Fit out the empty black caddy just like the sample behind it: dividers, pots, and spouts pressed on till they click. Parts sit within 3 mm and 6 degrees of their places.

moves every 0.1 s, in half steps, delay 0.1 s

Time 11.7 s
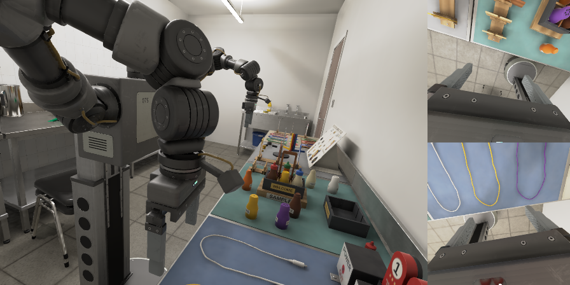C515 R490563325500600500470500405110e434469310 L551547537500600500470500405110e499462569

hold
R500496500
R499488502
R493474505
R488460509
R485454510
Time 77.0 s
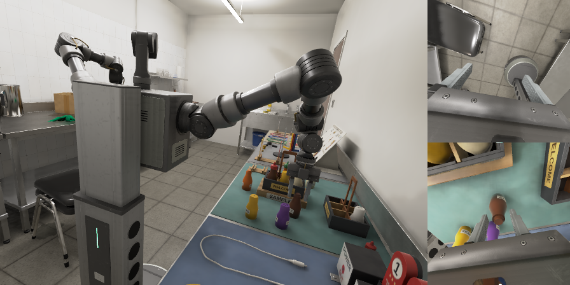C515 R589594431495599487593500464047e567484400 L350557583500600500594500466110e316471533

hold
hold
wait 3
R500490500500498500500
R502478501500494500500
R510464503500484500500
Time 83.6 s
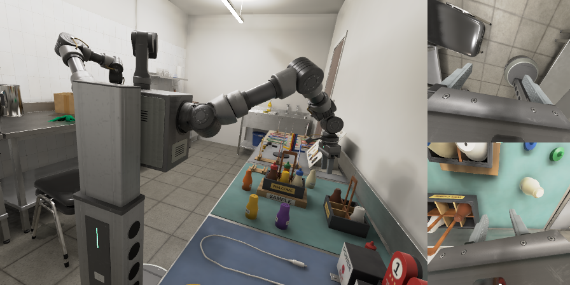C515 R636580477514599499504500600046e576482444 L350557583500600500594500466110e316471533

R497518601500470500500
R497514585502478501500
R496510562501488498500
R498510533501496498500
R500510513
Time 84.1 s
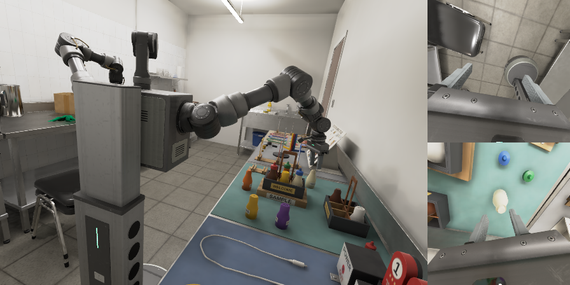C515 R635584499514599502484501599046e576487462 L350557583500600500594500466110e316471533

hold
hold
hold
hold
hold
hold
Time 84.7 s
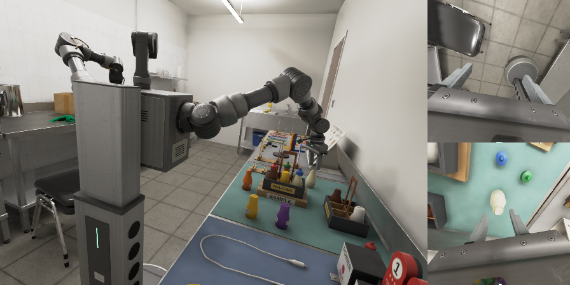C515 R635585500514599502484500599046e576488464 L350557583500600500594500466110e316471533

R501508498
R501516498
R500528500
R500536500
R501534498
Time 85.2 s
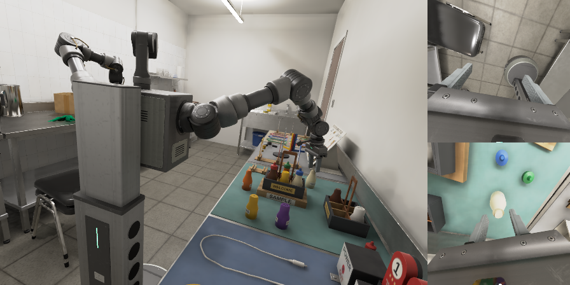C515 R636589500514599502484500599046e577490464 L350557583500600500594500466110e316471533

R501524498
R500512500502500501500
hold
hold
R500498500500500500474
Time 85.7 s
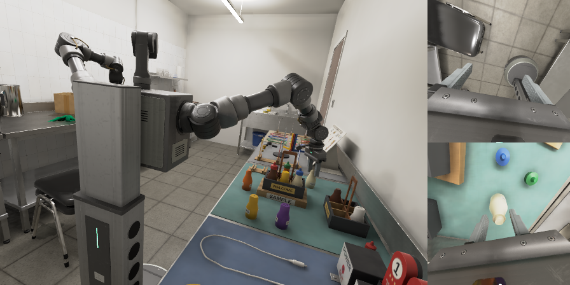C515 R636594500514599503484500599046e578494464 L350557583500600500594500466110e316471533

hold
hold
hold
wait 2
R500494500
R499486497
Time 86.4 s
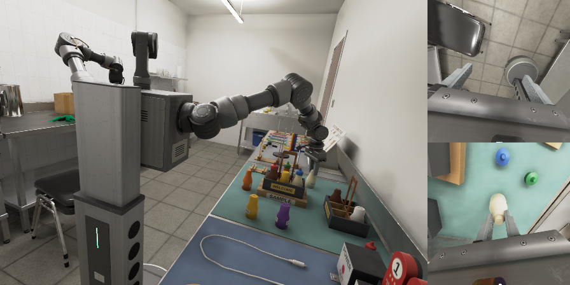C515 R636594500514599502484500599025e578494464 L350557583500600500594500466110e316471533

R494480485
R489476469500502500500
R484466446500508500500e492460457
R480458428500516500500
R476454414500524500500
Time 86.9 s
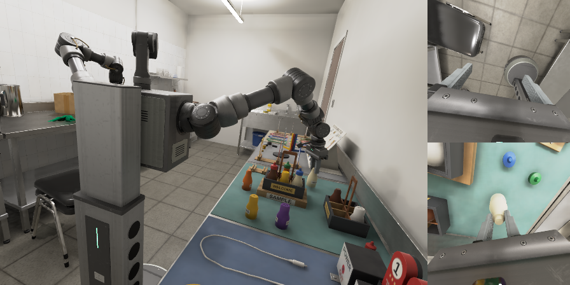C515 R634588493514599502487500599025e577488458 L350557583500600500594500466110e316471533

R474454406499528502500
R472456405499528502500
R472458405499530502500
R471460402497532501500
R470466400498530499500
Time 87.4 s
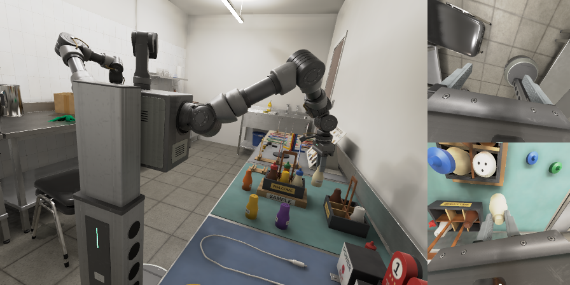C515 R627577470514599499510499599025e572476436 L350557583500600500594500466110e316471533

R474476397500528500500
R480486394499526502500e471482432
R494500394499518502500e479492443
R505510394497512501500
R516516399
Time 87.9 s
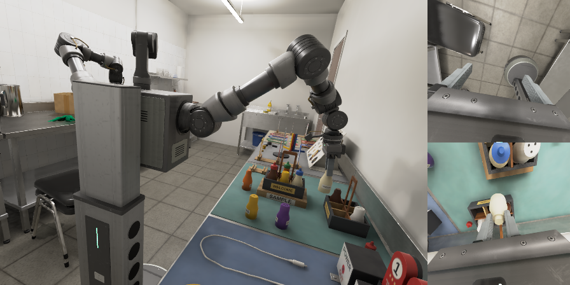C515 R622572443513599496533500594025e565471417 L350557583500600500594500466110e316471533

R521518407
R519518426
R515514447
R509512471
R503510490
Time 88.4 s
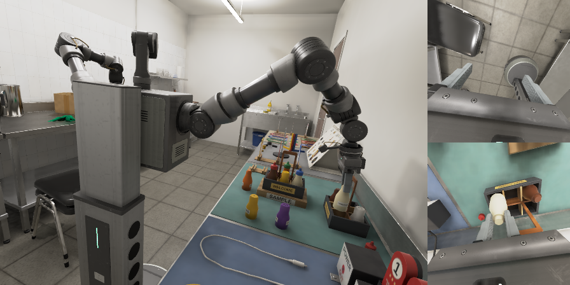C515 R626577421512599495535500594025e565475407 L350557583500600500594500466110e316471533

R500506500
hold
hold
R500498500
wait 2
R499506502
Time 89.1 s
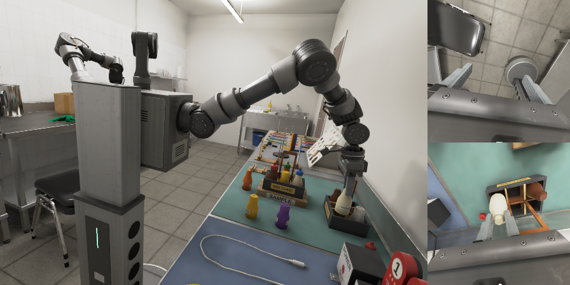C515 R627578420512599495535501594025e565476407 L350557583500600500594500466110e316471533

R499516502503500499500
R499530502
R500538500
R498542499
R500540500
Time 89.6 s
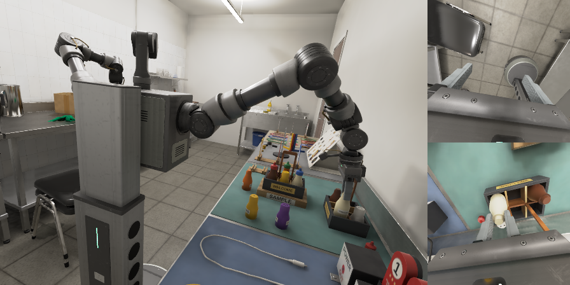C515 R627584420513599496535499594025e567479406 L350557583500600500594500466110e316471533

R500532500
R500522500
R498510499
hold
hold
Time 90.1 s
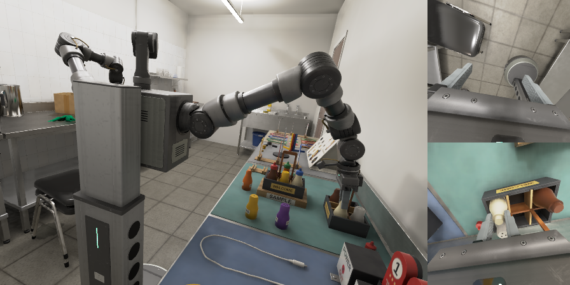C515 R627592420513599496535499594025e570484405 L350557583500600500594500466110e316471533

hold
R500500500500500500513
hold
hold
hold
hold
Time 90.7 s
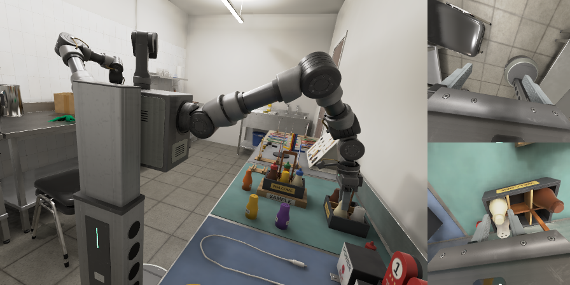C515 R626592420513599496535499594038e570484405 L350557583500600500594500466110e316471533

hold
R500488500
R500476500
R499466502
R496464503500502500508
R488464509500506500500
R474468522500512500500
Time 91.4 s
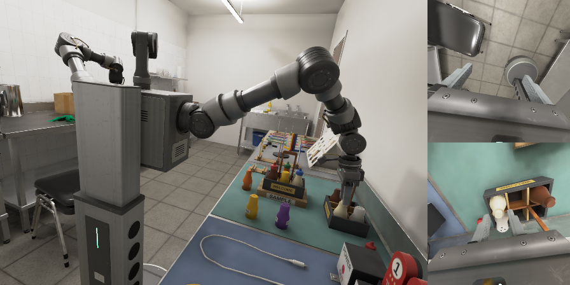C515 R626586420513599496536499593039e568480405 L350557583500600500594500466110e316471533

R457464538500520500500
R441456550500530500500
R434450555500536500500
R433450557499538502500e472458519
R434458555499538502500e476462523
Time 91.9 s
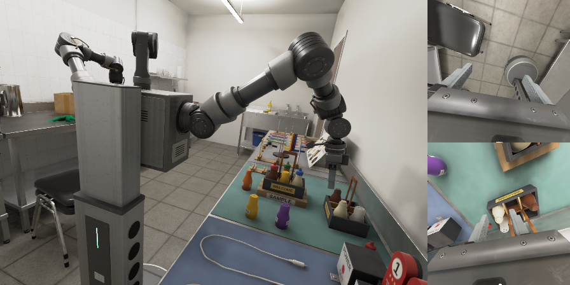C515 R615575430512599493554499584046e561471406 L350557583500600500594500466110e316471533

R434468555499540502500e482474517
R433480552501540503500e495494502
R433486548502538501500e501502498
R433488548502538501500e504502502
R431490547499540502500e512510504
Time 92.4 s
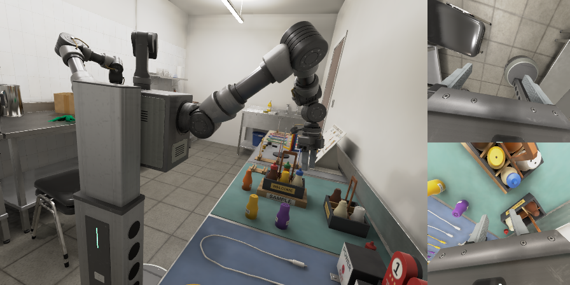C515 R597567444509599489580499560046e558466409 L350557583500600500594500466110e316471533

R430490549499540502500e512508511
R431492547500540500500e506496519
R431492547502540501500
R431496547501540503500e511500526
R430500549501540503500e520510529
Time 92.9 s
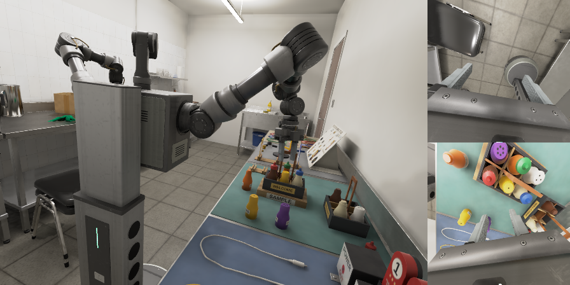C515 R579565457505599487596499528046e559466413 L350557583500600500594500466110e316471533

R429504550501538503500e517506536
R427512551502540501500
R425522550500540500500
R427538551499540502500
R433554548501538503500
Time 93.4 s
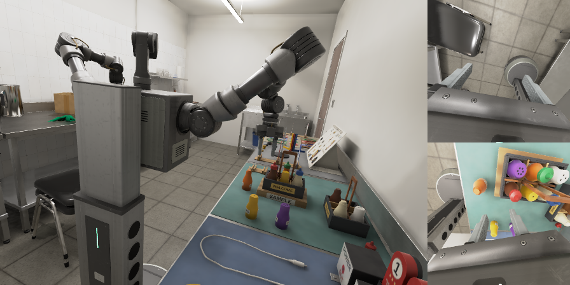C515 R561567469500599486600499493046e562466424 L350557583500600500594500466110e316471533

R450570537501534503500
R470574522502528501500
R485562510502520501500
R494540503504510502500
R497518501502504501500
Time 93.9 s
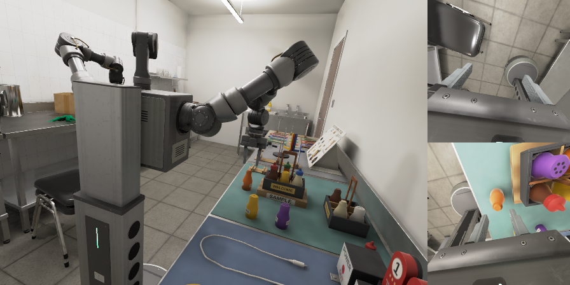C515 R549583477496599486594499466046e569472443 L350557583500600500594500466110e316472533

hold
hold
hold
hold
hold
R502508501
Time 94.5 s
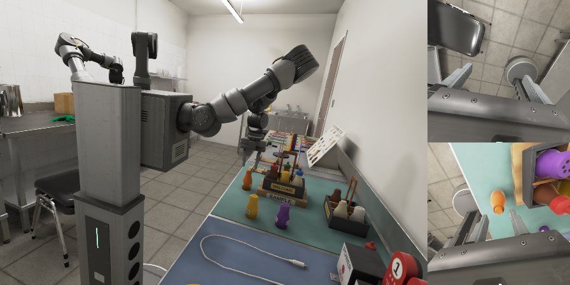C515 R549585478495599487593500464046e570474444 L350557583500600500594500466110e316472533

R502516501
R502530501
R502538501
R502534501
R500522500
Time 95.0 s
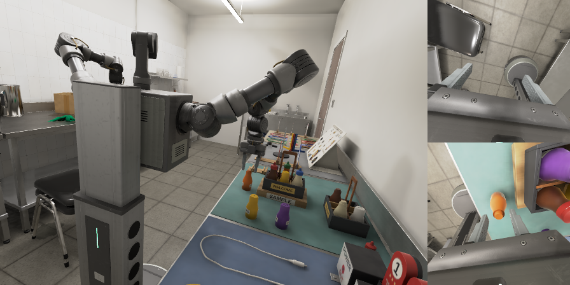C515 R549591478495599487593500464046e573477448 L350557583500600500594500466110e316472533

R498510499
hold
R500500500
R500500500500500500474
hold
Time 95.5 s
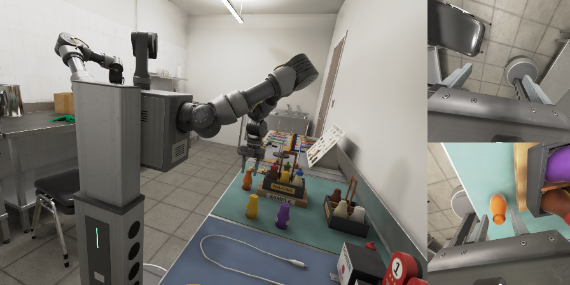C515 R549594478495599487593500464046e574480450 L350557583500600500594500466110e316472533

R500500500
hold
hold
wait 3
R500488500
R501474498500502500500
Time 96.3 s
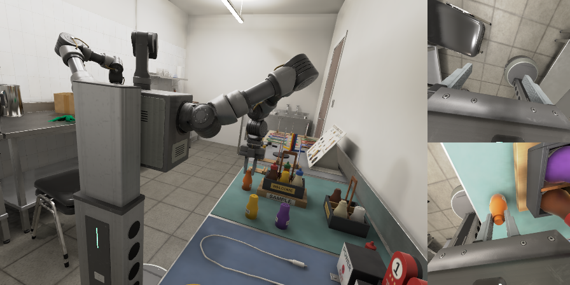C515 R549594478495599487593500464025e574480450 L350557583500600500594500466110e316472533

R503450495500508500500
R507428490500514500500
R517412477500520500500
R529408463500526500500
R543414450500530500500
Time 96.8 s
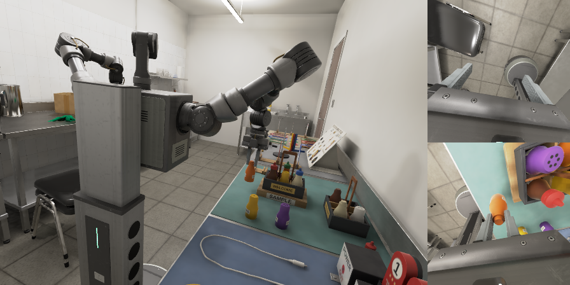C515 R551579476494599488590500456025e569471436 L350557583500600500594500466110e316472533

R552426442500532500500
R560438435497532501500
R567448432497534501500e460488426
R571456432498536499500
R576462432499536497500
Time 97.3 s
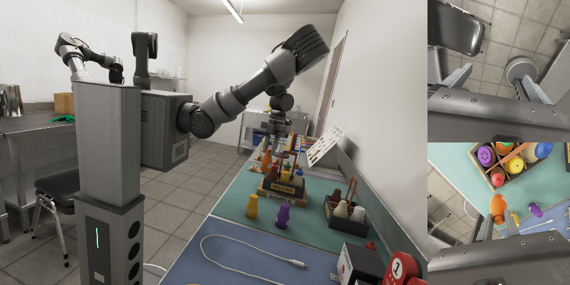C515 R565561460489599490573501432025e559467409 L350557583500600500594500466110e316472533

R582466433498536499500
R586470433498538499500
R590472439498538499500
R592472443496538498500
R596472450496538498500
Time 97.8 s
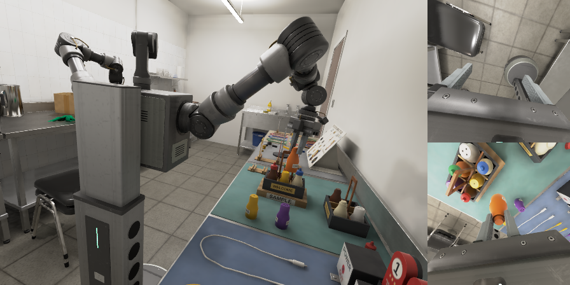C515 R586552444487599495547502412025e554466401 L350557583500600500594500466110e316472533

R597474455496538498500
R601476461498538499500e527498560
R603476465498538499500e531496581
R608476470497536496500e542508595
R609480475497534496500e557532601
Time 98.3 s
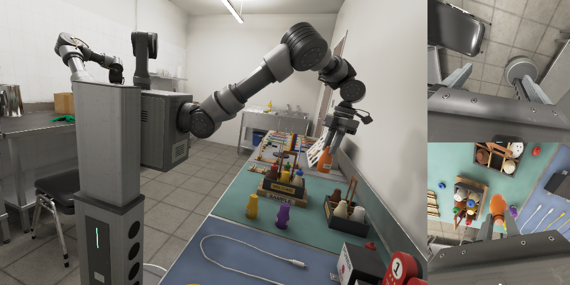C515 R611545432485599499513502401025e559466414 L350557583500600500594500466110e316471533

R611488480498534499500e571562612
R612498486498534499500e578590604
R601514491496528498500
R583532493496524498500
R553558495498522499500e547594505
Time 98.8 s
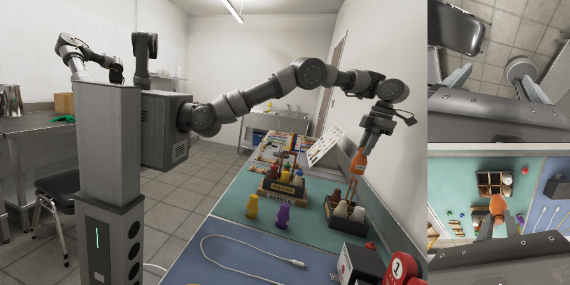C515 R638543428485599503484501401025e577483439 L350557583500600500594500466110e316472533

R530582496499522497500e532574495
R509598500499520497500e519550485
R494604503500516500500
R488596505
R490582501500502500500
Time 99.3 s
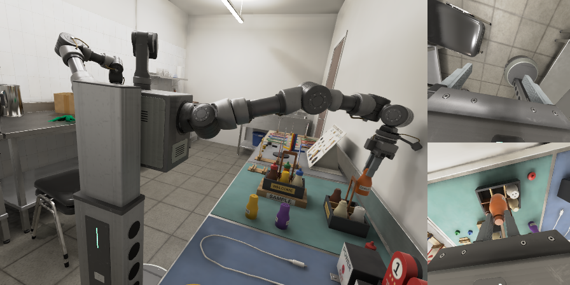C515 R645565428487599505466500406025e584501438 L350557583500600500594500466110e316472533

R493560501
R496534500
R497516501
hold
R500498500
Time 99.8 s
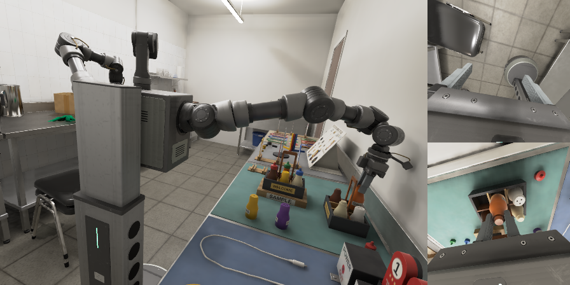C515 R644579429487599505465500406025e586505433 L350557583500600500594500466110e316472533

hold
hold
hold
R498506499500502500500
R499516497
R499528497
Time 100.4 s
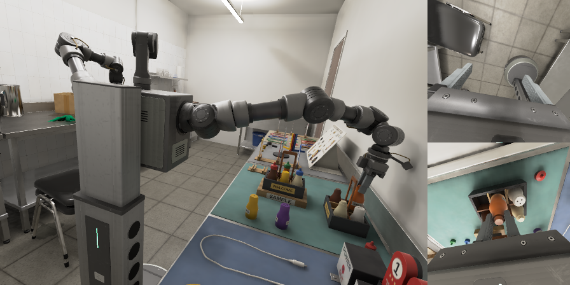C515 R644579429487599505465500406025e586505432 L350557583500600500594500466110e316472533

R501538498
R500542500
R500540500
R500530500501500498500
R498522499
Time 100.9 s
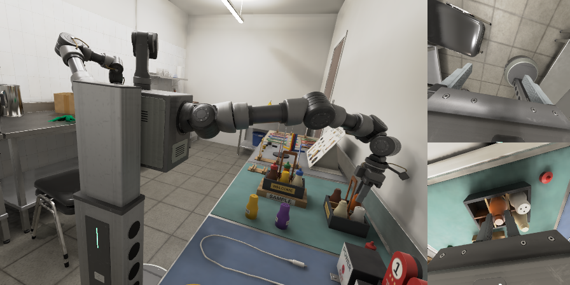C515 R644589428487599505464500407025e587510430 L350557583500600500594500466110e316472533

hold
R500502500
hold
hold
R500500500500500500513
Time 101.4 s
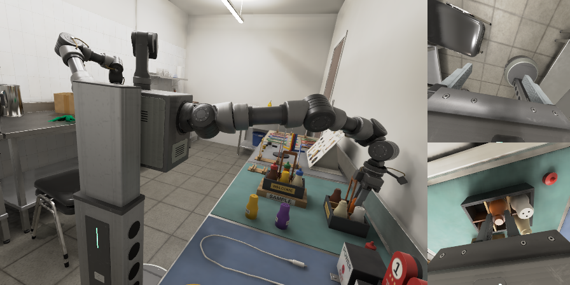C515 R644592428487599505464500407025e587512429 L350557583500600500594500466110e316472533

hold
hold
hold
hold
hold
R498488499
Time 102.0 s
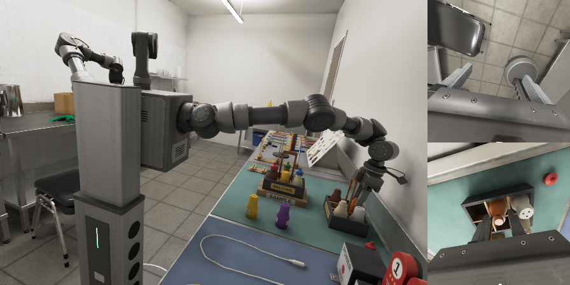C515 R644592428487599505464500407038e587512429 L350557583500600500594500466110e316472533

R500472500500500500514
R500448500
R501426498
R498408495
R491400491
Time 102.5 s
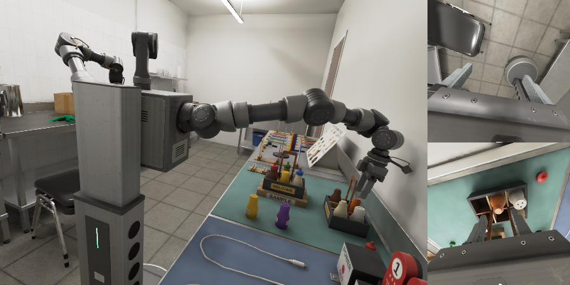C515 R644580428488599505464501407052e586507431 L350557583500600500594500466110e316472533

R475408487500498500500e478432495
R458428484499496502500e465420463
R442458480499492502500e458422431
R436480479499486502500e453436415
R431496481500484500500e449446406
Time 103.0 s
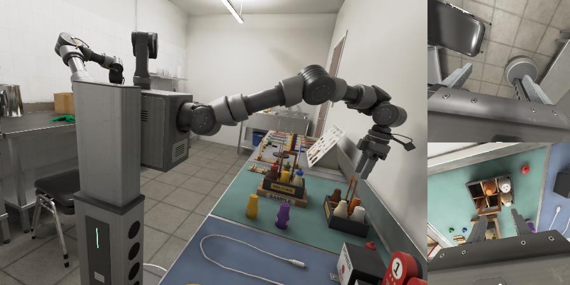C515 R634561424487599505468500405052e579489426 L350557583500600500594500466110e316471533

R417508480500478500500e440450401
R402520479499474502500e434458400
R395530479499470502500e439476408
R395536479499470502500
R398540483501470503500
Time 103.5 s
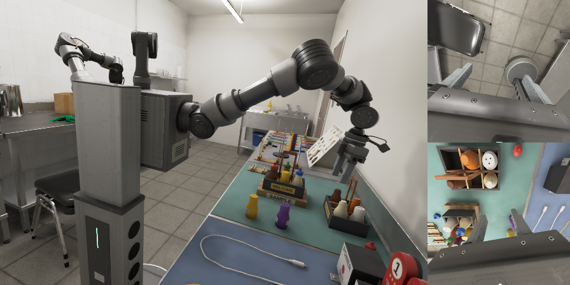C515 R611566418487599501490500400052e564478400 L350557583500600500594500466110e316471533

R402542483501470503500
R401546485499472502500
R400548487499478502500
R404548489502486501500
R412546491502492501500
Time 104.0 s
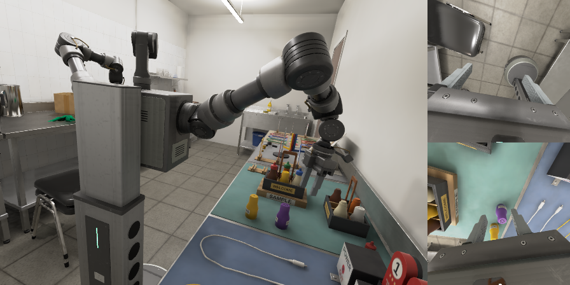C515 R585578414486599498513500401052e551479383 L350557583500600500594500466110e316471533

R429540493
R448534495
R471524498
R488516501
R497508501
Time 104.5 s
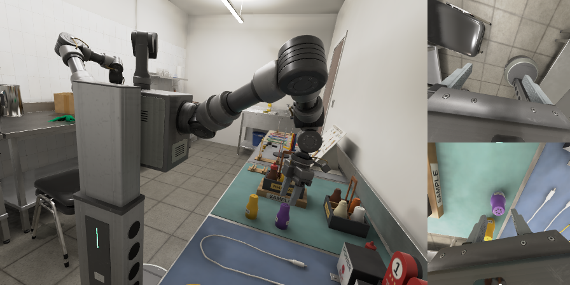C515 R571587413486599498516500401052e546483375 L350557583500600500594500466110e316471533

hold
hold
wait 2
R500508500
R501516498
R501530498
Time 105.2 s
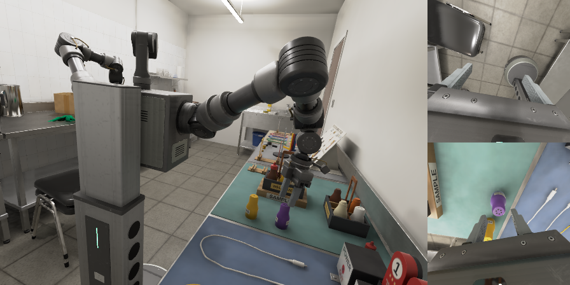C515 R571588413486599498516500401052e547484375 L350557583500600500594500466110e316471533

R500538500
R500534500e519528499
R500524500
hold
hold
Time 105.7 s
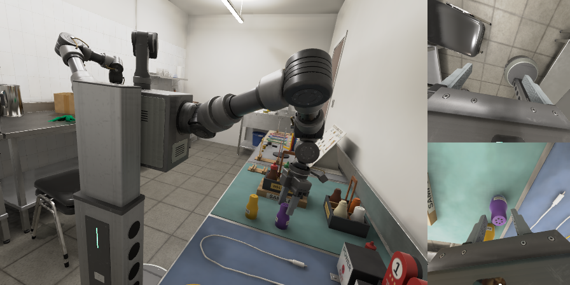C515 R571596413486599498516500401052e551490375 L350557583500600500594500466110e316471533

hold
R500500500498500499475
hold
hold
hold
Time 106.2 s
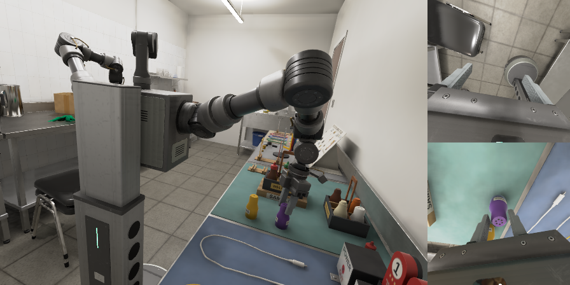C515 R571596413486599497516500401033e551490375 L350557583500600500594500466110e316471533

hold
hold
R500500500500500500496
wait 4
R500494500
R504486502
R514476512
R529468522
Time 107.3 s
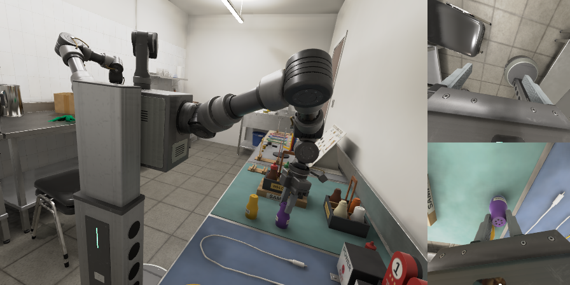C515 R571595413487599497516500401031e551489375 L350557583500600500594500466110e316471533

R551458537
R567448548
R577444555500502500500
R581444556500508500500
R585446557500516500500
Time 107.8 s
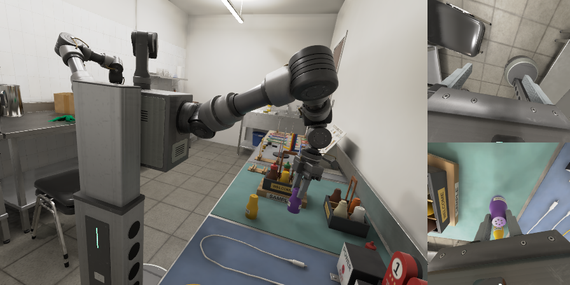C515 R585584423486599497515500401031e557486384 L350557583500600500594500466110e316471533

R586448556500524500500
R589452553500530500500e538484577
R595456552501532498500e536480588
R599460549501534498500e538490593
R599466544501532498500
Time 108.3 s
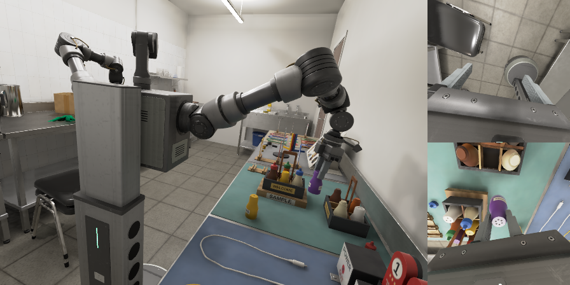C515 R608570437485599501493500400031e568482403 L350557583500600500594500466110e316471533

R596474536501528498500
R590480531499526497500
R587490524498520499500
R586500517498514499500
R584514509501510498500
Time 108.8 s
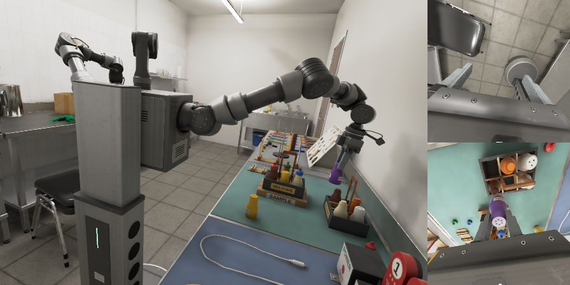C515 R632564447486599504469500405031e578486431 L350557583500600500594500466110e316471533

R572534493
R555554475
R531562464
R514560462
R503544474
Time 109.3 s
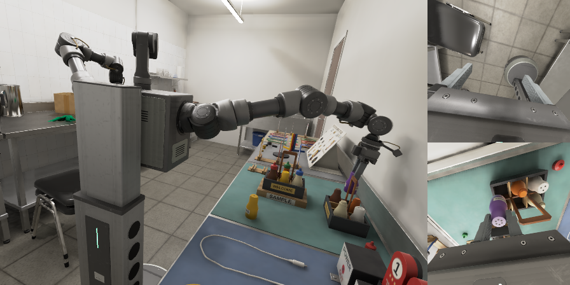C515 R648574444486599505464500407031e585504444 L350557583500600500594500466110e316472533

R497524489498500499500
R498510499
hold
hold
hold
